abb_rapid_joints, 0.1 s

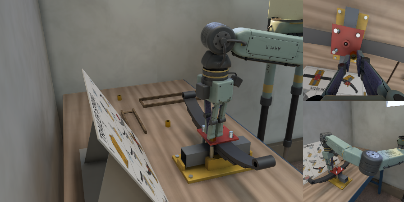R joints -60 97 79 86 84 100 159, 767 164 136, 1 0 -100, 10 100 0, 17. Torso joints 621. Base. Camera 1268 666 515, -49 -78 -39, -84 54 -3
MoveAbsJ [-60.2,96.8,79.2,85.9,84.4,100.5,158.8], vmax, fine, tool0;
g_MoveTo 16.6;
Set_torso [620.7];
Set_base [0.0,0.0,0.0];

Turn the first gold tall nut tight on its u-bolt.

MoveAbsJ [-60.3,96.8,79.2,86.1,84.3,100.5,158.7], vmax, fine, tool0;
g_MoveTo 26.8;
Set_base [0.1,-0.1,0.0];
